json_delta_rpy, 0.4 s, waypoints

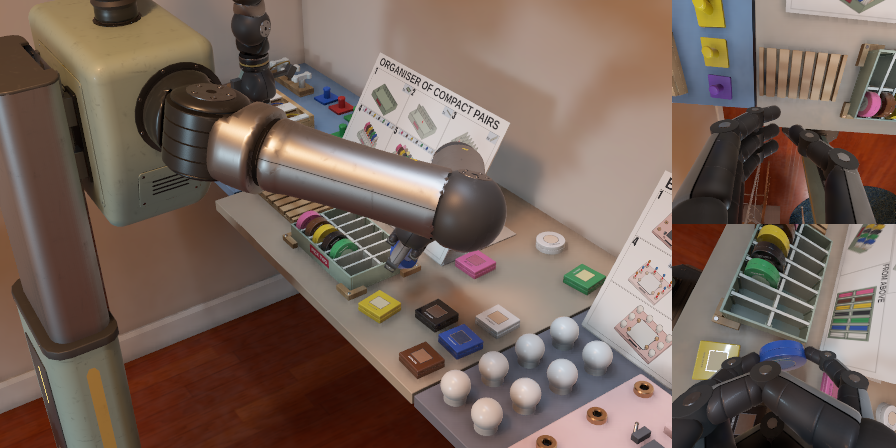R 469 -130 90, 9 55 -83, 88 35 33, 48, tips 0 -35 139, 23 -44 48, 0 31 147, -23 -45 45. L 405 292 167, 0 0 -100, 1 -100 0, 10, tips 0 15 145, 23 -13 147, 0 -13 147, -23 -13 146. Base. Camera -323 -1212 1020, 43 72 -55, 85 -53 -3

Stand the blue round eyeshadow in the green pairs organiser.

{"right": {"position": {"x": -48.9, "y": 65.6, "z": 5.5}, "rotation": {"roll": 17.3, "pitch": 16.5, "yaw": -11.7}, "grip": 0.27, "thumb": {"thumb_x": 0.0, "thumb_y": 4.8, "thumb_z": -1.2}, "index": {"index_x": 0.0, "index_y": 1.0, "index_z": -0.2}, "middle": {"middle_x": 0.0, "middle_y": -11.6, "middle_z": -2.8}, "ring": {"ring_x": 0.0, "ring_y": 0.4, "ring_z": -1.4}}, "left": {"position": {"x": -0.1, "y": -0.2, "z": 0.0}, "thumb": {"thumb_x": 0.0, "thumb_y": -0.7, "thumb_z": -0.3}, "index": {"index_x": 0.0, "index_y": 0.1, "index_z": 0.0}, "middle": {"middle_x": 0.0, "middle_y": 0.1, "middle_z": 0.0}, "ring": {"ring_x": 0.0, "ring_y": 0.3, "ring_z": -0.1}}, "base": {"forward": 0.0, "left": -0.2, "turn_left": 0.0}}
